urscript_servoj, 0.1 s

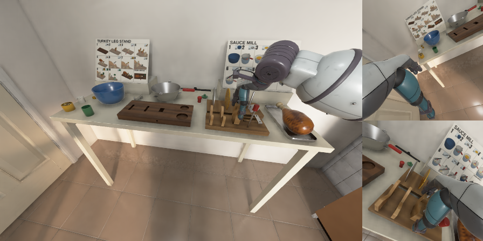R joints 122 60 -73 116 60 -87 65, 755 -271 101, 0 0 -100, 98 -20 0, 96, tips 21 0 154, 33 116 155, 9 117 154. L joints 23 71 65 107 82 -106 0, 469 690 238, 0 0 -100, -100 0 0, 119, tips 21 14 152, 30 -130 154, 6 -130 154. Torso joints 281. Base. Head 0 36. Camera 265 0 395, 80 0 -59, 0 -100 0
servoj([2.1235, 1.0431, -1.2822, 2.0265, 1.0445, -1.5214, 1.1303]) # right
rq_move(49) # right
set_thumb([0.021, 0.000, 0.154]) # right
set_index([0.033, 0.116, 0.155]) # right
set_middle([0.009, 0.117, 0.154]) # right
servoj([0.4046, 1.2332, 1.1339, 1.8743, 1.4291, -1.8544, -0.0047]) # left
rq_move(0) # left
set_thumb([0.021, 0.014, 0.152]) # left
set_index([0.030, -0.130, 0.154]) # left
set_middle([0.006, -0.130, 0.154]) # left
set_torso([0.281])
set_base([0.000, 0.000, 0.0000])
set_head([-0.0005, 0.6370])

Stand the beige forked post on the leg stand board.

rq_move(63) # right
set_thumb([0.022, 0.003, 0.154]) # right
set_index([0.033, 0.112, 0.155]) # right
set_middle([0.009, 0.112, 0.154]) # right
set_base([0.000, 0.000, 0.0001])
set_head([0.0006, 0.6370])
